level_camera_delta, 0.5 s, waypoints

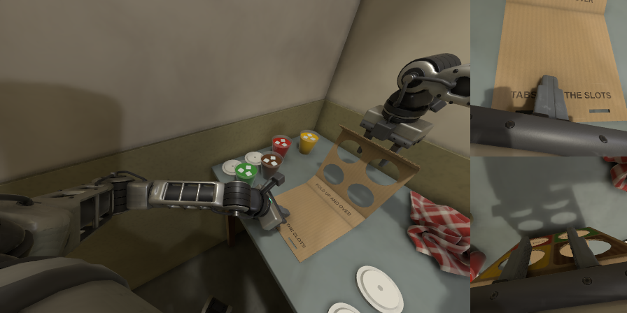R 380 290 340, 10 99 5, 43 0 -90, 50. L 152 454 260, 71 68 19, 26 0 -96, 0. Base. Camera 472, 0 66 75, 100 0 0

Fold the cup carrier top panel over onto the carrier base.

R419514462489500522500 L497513500498500503500 B500500500
